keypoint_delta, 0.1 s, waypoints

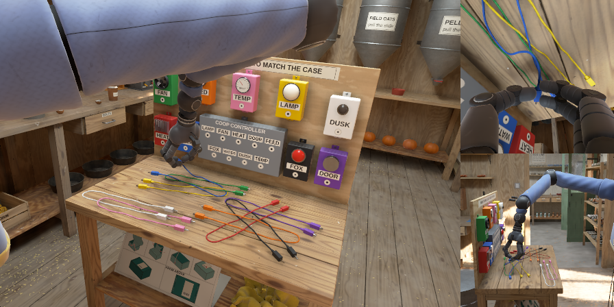R -148 460 1035, -13 95 28, -82 6 -58, 4, tips 0 -13 158, 15 13 159, -15 15 162. Base. Camera 542, 3 37 93, 100 -8 0

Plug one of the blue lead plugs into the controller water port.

R567485449534500494534498521t500517488i500487492m500481489 B500500499
